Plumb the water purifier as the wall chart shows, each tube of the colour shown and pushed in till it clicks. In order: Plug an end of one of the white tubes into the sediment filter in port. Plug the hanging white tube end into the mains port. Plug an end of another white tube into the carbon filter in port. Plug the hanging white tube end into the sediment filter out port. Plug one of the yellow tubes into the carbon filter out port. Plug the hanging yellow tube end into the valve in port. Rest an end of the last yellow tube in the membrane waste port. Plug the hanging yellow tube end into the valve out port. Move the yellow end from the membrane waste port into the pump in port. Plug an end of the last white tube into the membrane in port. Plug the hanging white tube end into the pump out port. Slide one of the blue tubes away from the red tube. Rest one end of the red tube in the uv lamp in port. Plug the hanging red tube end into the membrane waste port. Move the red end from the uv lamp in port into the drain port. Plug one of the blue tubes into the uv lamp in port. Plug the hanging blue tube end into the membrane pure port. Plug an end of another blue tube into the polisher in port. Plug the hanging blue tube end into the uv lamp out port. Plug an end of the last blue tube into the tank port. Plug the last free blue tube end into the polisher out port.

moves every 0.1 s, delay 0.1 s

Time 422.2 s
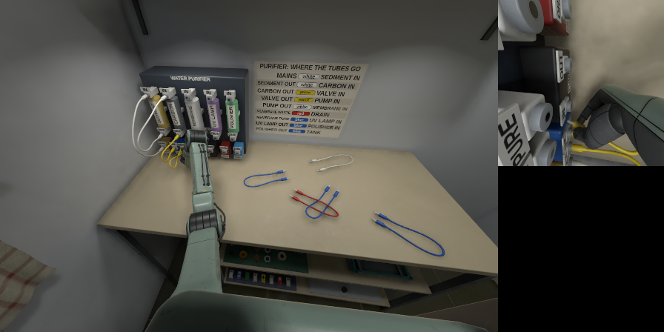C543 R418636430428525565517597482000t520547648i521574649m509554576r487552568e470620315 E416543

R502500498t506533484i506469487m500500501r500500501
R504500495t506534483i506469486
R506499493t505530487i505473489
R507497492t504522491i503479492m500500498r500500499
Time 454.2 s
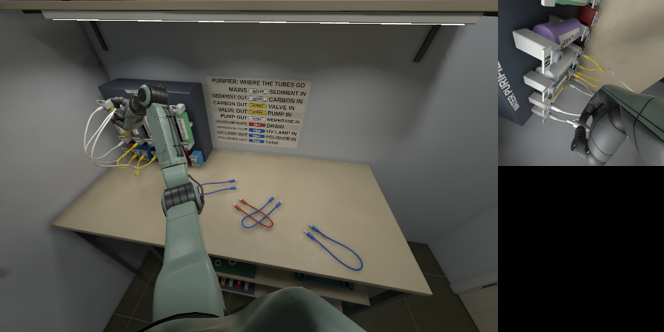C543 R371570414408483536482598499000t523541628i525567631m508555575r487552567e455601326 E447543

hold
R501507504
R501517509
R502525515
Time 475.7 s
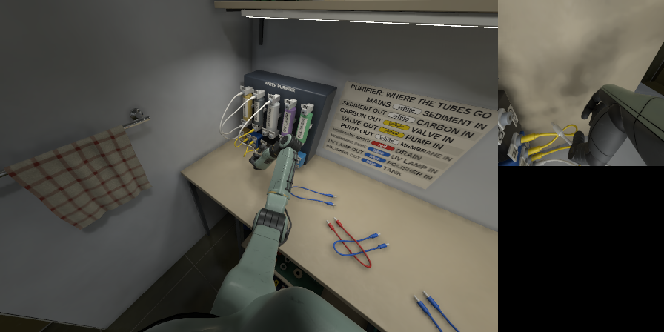C543 R513644432456528585462581454016t522531629i523581630m507552589r487548579e521623315 E447543

hold
R502498498
hold
hold
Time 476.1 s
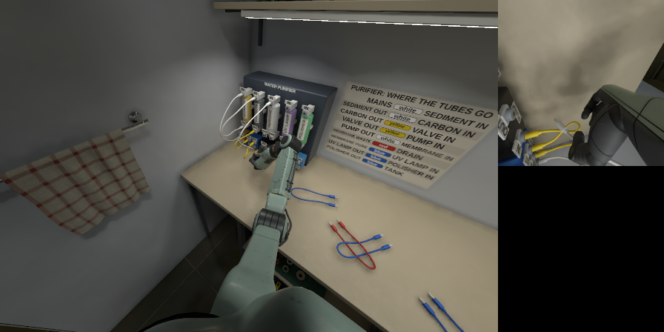C543 R512643432456527586462581455016t522531629i523581630m507552589r487548579e519623318 E447543

hold
hold
hold
E495500
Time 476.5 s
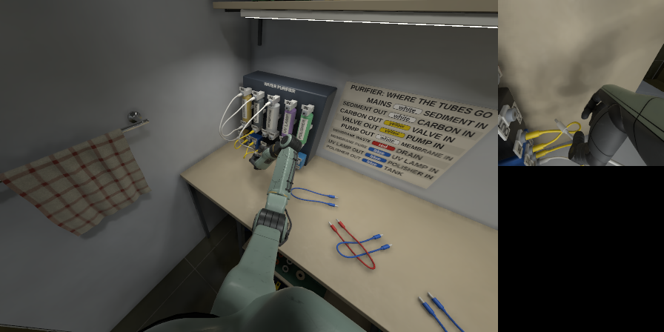C543 R512643432456527586462581455016t522531629i523581630m507552589r487548579e519623317 E447543

E474500
E443500
E413500
E397500
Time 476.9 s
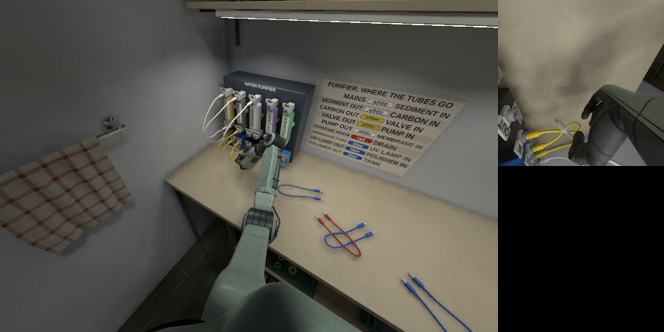C543 R484643431444527578469581450016t522531629i523581630m507552589r487548579e506623319 E439543

R499500500 E401500
E425500
hold
hold
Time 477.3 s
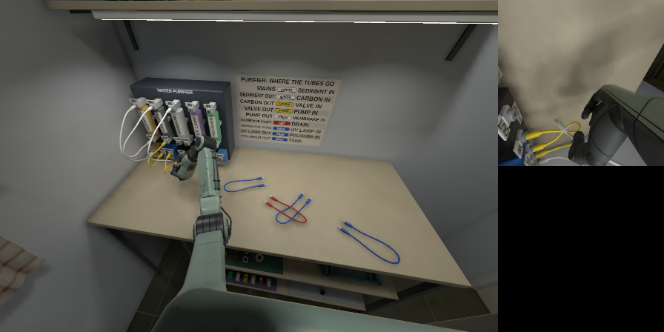C543 R407644409418527551491581442016t522531629i523581630m507552589r487548579e472623314 E416543

hold
hold
hold
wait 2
R504499501
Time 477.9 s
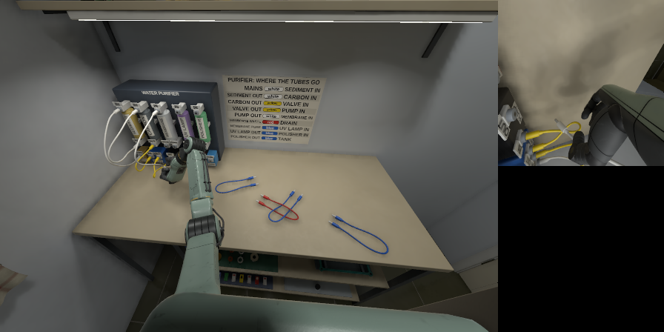C543 R400643405416527548493581441016t522531629i523581630m507552589r487548579e469623312 E414543

R509499503500501500500
R511498504
R509499504500501500500
R505499503
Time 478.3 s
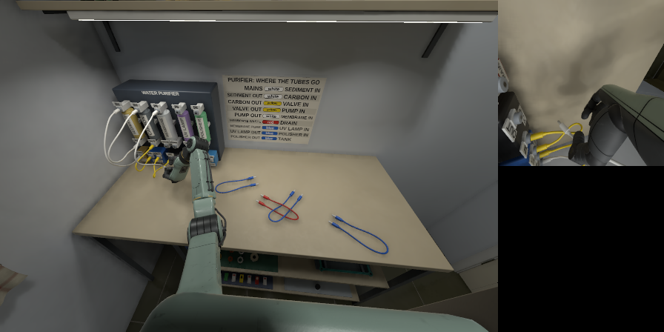C543 R404643406417527548492581441016t522531629i523581630m507552589r487548579e470623313 E414543

hold
hold
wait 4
R495505502501501503500
R489510506501503507500
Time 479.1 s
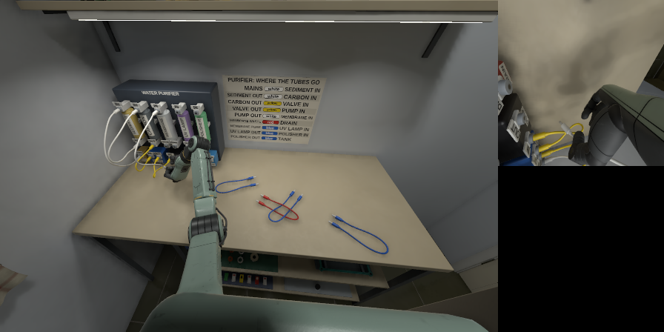C543 R405643407417527549492581441016t522531629i523581630m507552589r487548579e471622313 E414543

R483516510501504511500
R478519512502504513500
R477517511502504511500
R479510509502503507500
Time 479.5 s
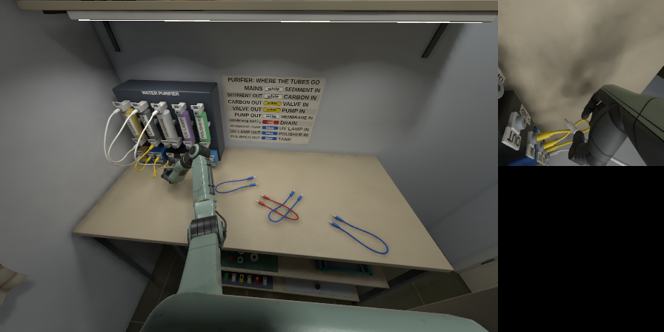C543 R398649411417514553477580444016t522531629i523581630m507552589r487548579e470624312 E414543

R484504507
R490500504500501501500
R495499502
R498500500500500500500
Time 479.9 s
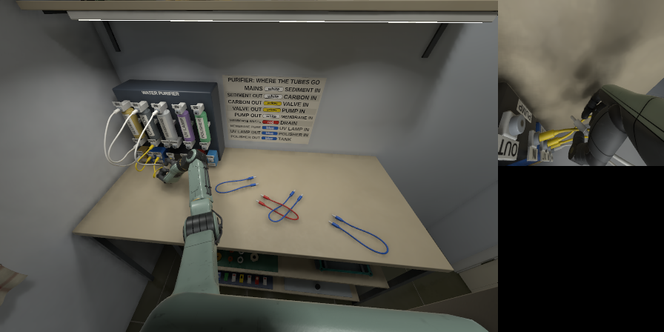C543 R391651415417508556470579446016t522531629i523581630m507552589r487548579e467621314 E414543

hold
hold
R500499500t500502500i500498500
Rt500505500i501495500
hold
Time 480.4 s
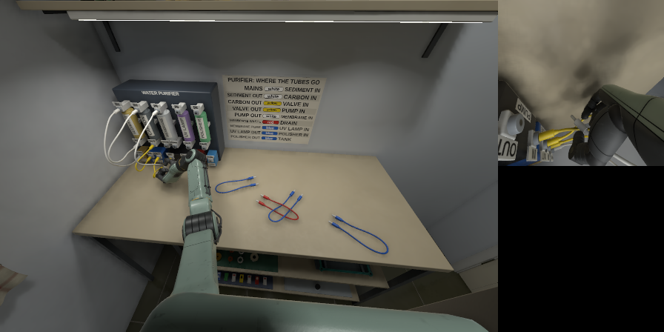C543 R390651415417508556470579446015t523532629i523580631m507552589r487548579e467620314 E414543

Ri501495500
Ri500495500
Rt500501500i500495500
Rt500502500i500495500
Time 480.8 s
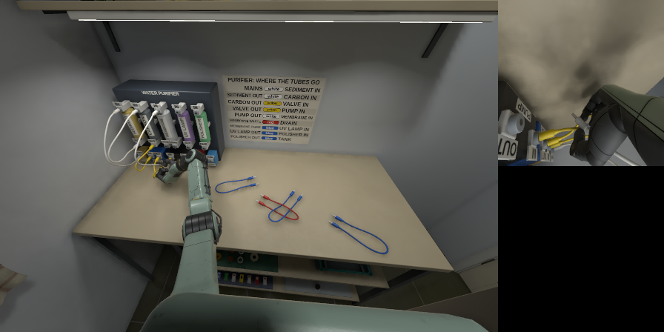C543 R390651415417508556470579446007t522537629i524574631m507552589r487548579e467620314 E414543

Rt500503500i501495500
Rt500499499i500499499
Rt501509495i502491494m500500498r500500499
Rt502520489i503482488m501500496r500500496
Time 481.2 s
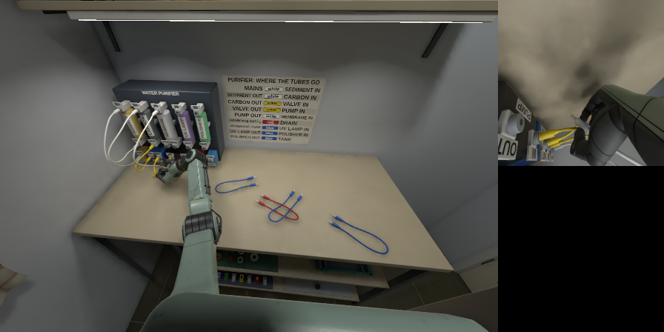C543 R390651415417508556470579446005t522537629i524570630m507552589r487548579e467620314 E414543

Rt503527485i505477484
Rt504526486i504477486m500500496r500500496
Rt504526486m500500496r500500497
Rm500500496r500500497
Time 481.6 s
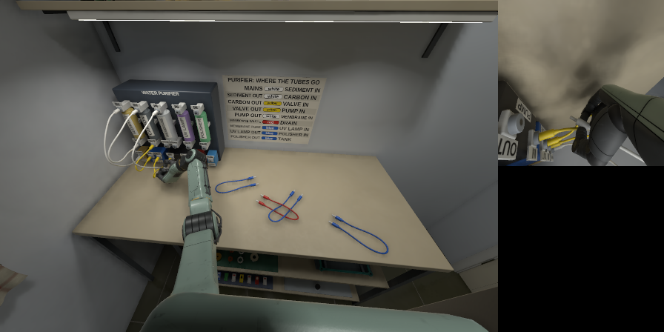C543 R390651415417508556470579446000t521541627i525565627m508552584r487549575e467620314 E414543

Rt505527485i505478487m500500496r500501497
Ri505477486m500500496r500501497
hold
Rt506528484i505476485m500501497r500501497
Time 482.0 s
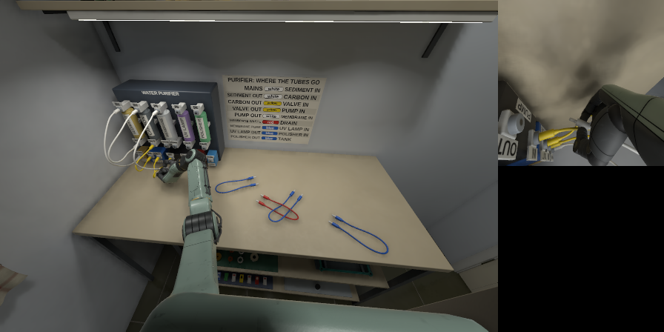C543 R390651415417508556470579446000t520542628i525565628m508552579r487550571e467620314 E414543

Rt506527485i505477486r500501497
Rt506523488i504480489m500501497r500501497
Rt506520491i503483491m500501497r500501497
Rt506516493i503487493
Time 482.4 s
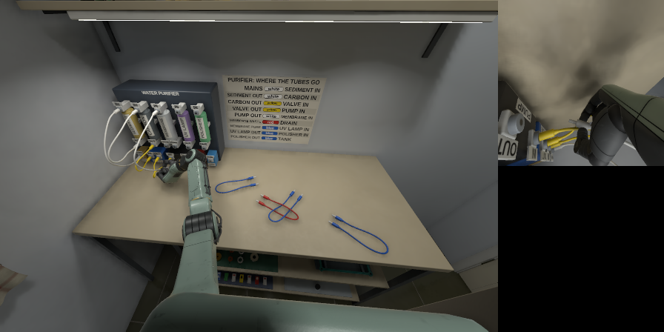C543 R390651415417508556470579446000t519541628i525565630m508554575r486551567e467620314 E414543

Rt505515494i502488494m500501499r500501499
Rt505517492i503486492m500500501
R501499499t505516493i503488493r500500501
R506497498503498498500
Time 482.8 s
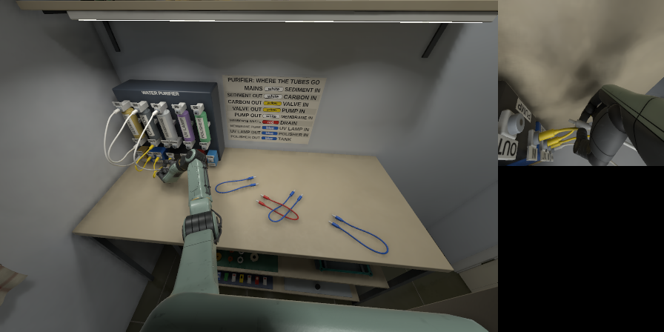C543 R390651415417508556470579446000t519541629i525565630m508554574r486552566e467620314 E414543

R512495497506496494500
R521492497510494489500
R527490497513492485500
R528492498515491482500t505517492i503486492m500500501
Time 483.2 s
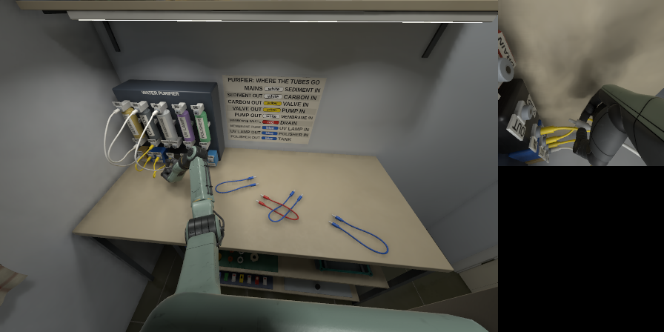C543 R397648413415512551484587454000t520540629i525565630m508554575r486552567e469623313 E414543

R526497501516491480500t505520490i503484490
R520504503516492479500t505523488i504481488
R514510505516493479500t506525486i505479486
R507512509514494482500t507527484i505477484
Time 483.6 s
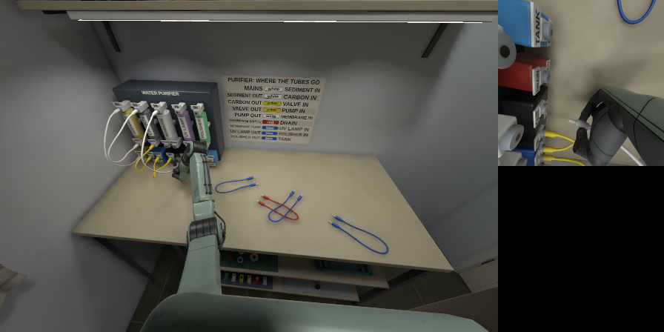C543 R407649413414526544517596476000t519541628i525565630m508554576r486552567e470625311 E414543

R504512512510495486500t507529482i506475482
R502508512506497491500
R500504509503499496500t507529483
R500501505
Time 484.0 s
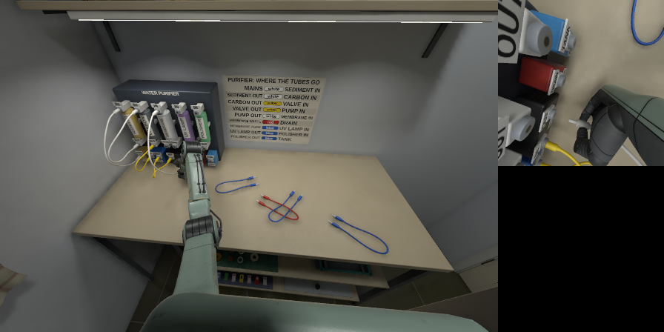C543 R409654418417536542535593490000t519542628i525565630m508554576r486552567e467623312 E414543

R500500501
hold
hold
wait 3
R500500502499501504500
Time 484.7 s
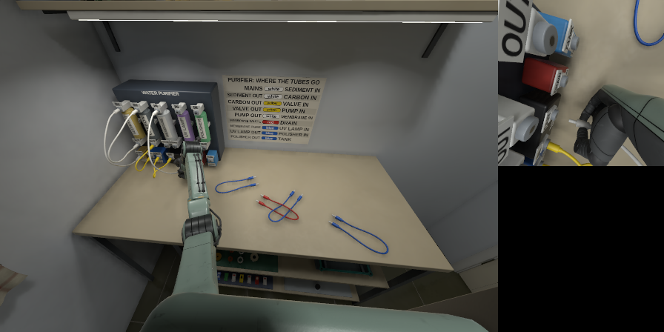C543 R409654419417536543535593490000t519542628i525565630m508554576r486552567e467622312 E414543

R499500504498502508500
R498500507497503511500
R498501508496503514500
R498501508495504515500
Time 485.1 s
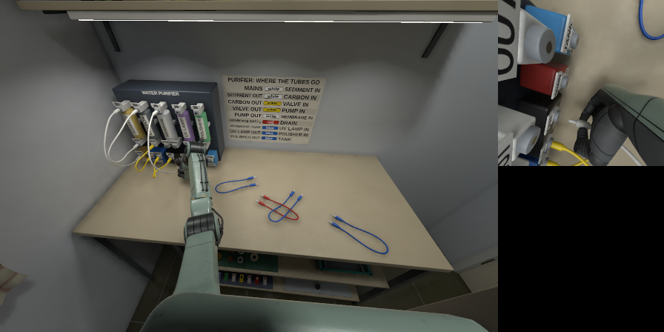C543 R408654421414527544522596485000t519542628i525565630m508554576r486552567e469620314 E414543

R499501508496504514500
R499500508498502509500
R500500507499501504500
R501499506
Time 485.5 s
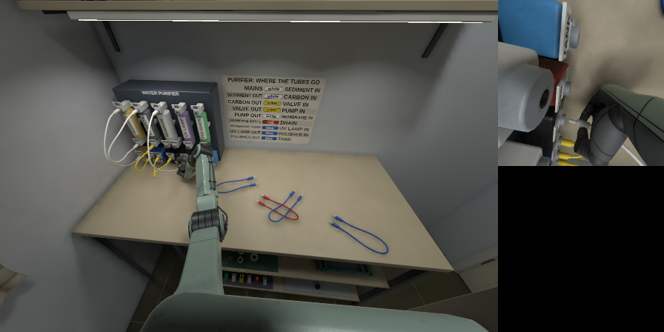C543 R408654425413515547506598480000t518542628i525565630m508554576r486552567e471618316 E414543

R501500504
R500500502
hold
Rt508525486i505478485m500500499
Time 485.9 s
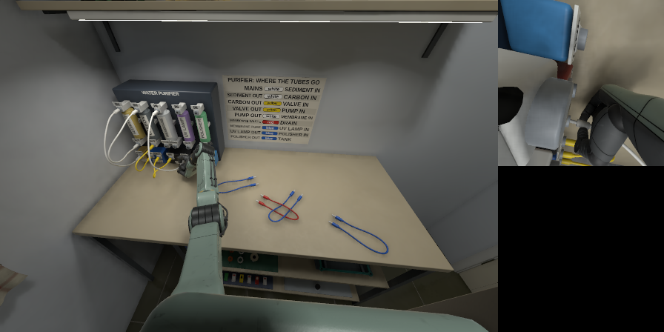C543 R408653427413514548504598479000t518542628i525565630m508554576r486552567e471615318 E414543

Rt507520489i504483488
Rt507522487i505480486
Rt507525484i505477483
Rt508526484i505478483m500500501
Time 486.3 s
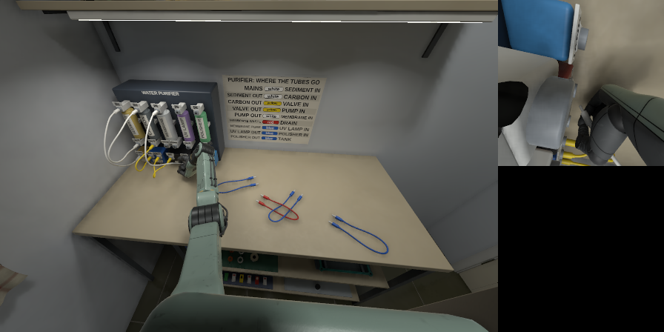C543 R408653427413514547504598480000t519548627i526560629m508554575r486552567e471615318 E414543

Rt507521488i504483488r500500501
Rt505513493i502490493m500499503r500499502
Rt505510495i501492495m500499504r500499503
Rt505511495m500499504r500499503
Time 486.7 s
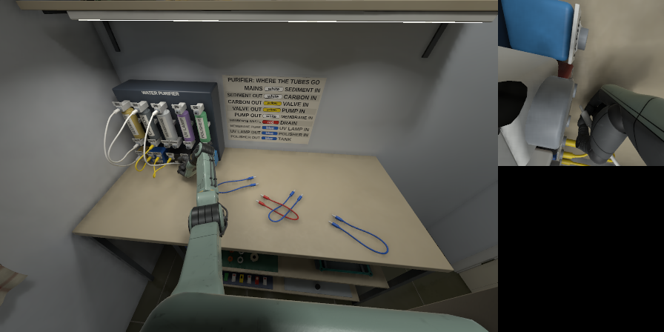C543 R408653427413514547505598480000t519549628i526560630m508554576r487551568e471615318 E414543

Rt506520488i502482486m500501498r500501499
Rt503505498i496498499m500501498r500500499
Rt503500500i496502501m500500502r500499501
Rt505502499i499499499m500499506r500498505
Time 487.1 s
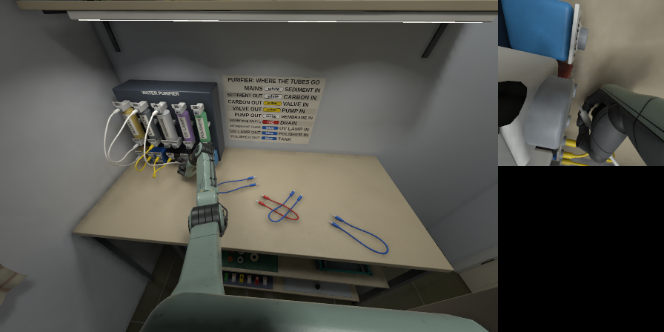C543 R408653427413514547505598480000t518550628i527560630m508554577r487551569e471615318 E414543

Rt506514492i503488492m500499504r500499503
Rt506521487i504482487m500500499r500501500
Rt506521487m500500497r500501497
Rt506519489i504484489m500501497
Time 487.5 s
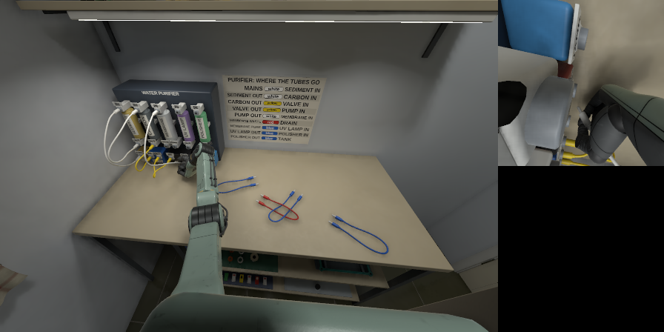C543 R408653427413514547505598480000t519549628i525561630m508553581r487550572e471615318 E414543

Rt505514492i503488492m500500497r500501497
Rt505510494i502492494m500500497r500501497
Rt504507495i502494495m500500497r500501497
Rt504505496i502496497m500501497r500501497
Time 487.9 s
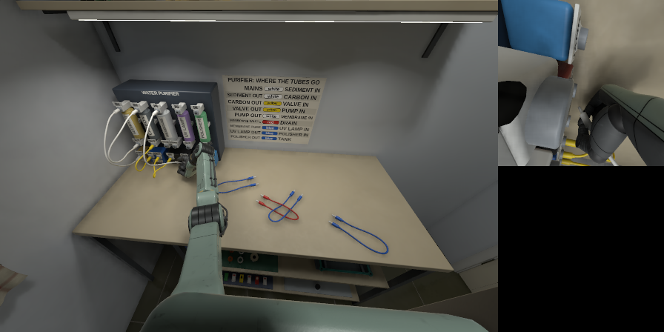C543 R408653427413514547505598480000t519550628i525561630m508553577r487551568e471615318 E414543

Rt503503497i501497498m500501497r500501497
Rt502499500i499502501m500501497
Rt502498500i499503501m500500501r500500501
Rm500499505r500499504
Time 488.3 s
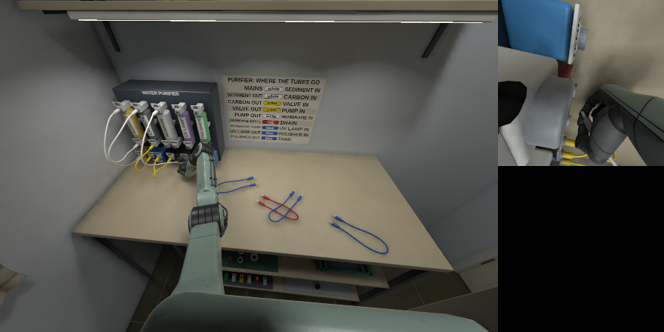C543 R408653427413514547505598480000t520548627i527561629m508554573r487552565e471615318 E414543

Rm500499506r500498506
Rt502510494i502491494m500499506r500498505
Rt504520487i504482487m500500503
Rt504524483i503479483m500500499r500501499
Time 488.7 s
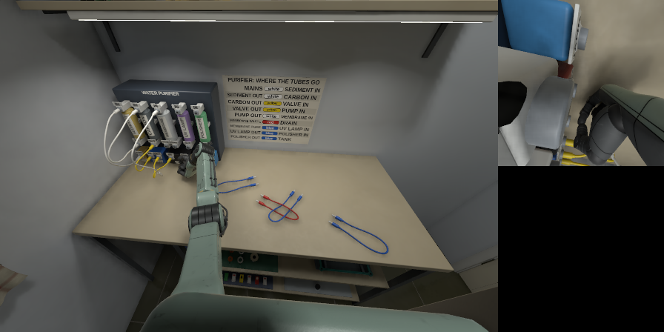C543 R408653427413514547505598480000t522549626i529562629m508553579r487550571e471615318 E414543

Rt504518487i502484488m500500497r500501497
Rt504514491i504487491m500500497
Rt504510494i503491494m500500497r500501497
Rt503505496i503495497m500501497r500501497
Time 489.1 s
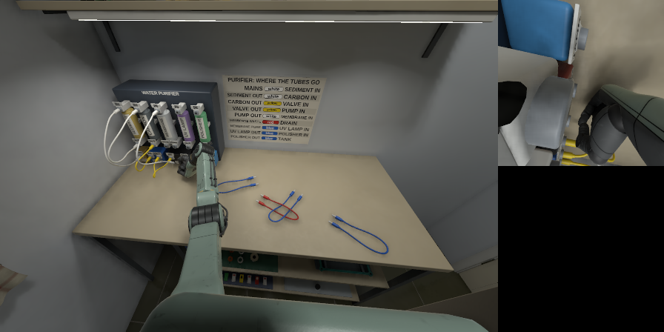C543 R408653427413514547505598480000t519550626i526561628m508553578r487551569e471615318 E414543

Rt503500498i503500499m500501497r500501497
Rt502496501i502504502m500501497r500501497
Rt500495502i498505503m500501500r500501500
Rt500498501i499503501m500499504r500499504
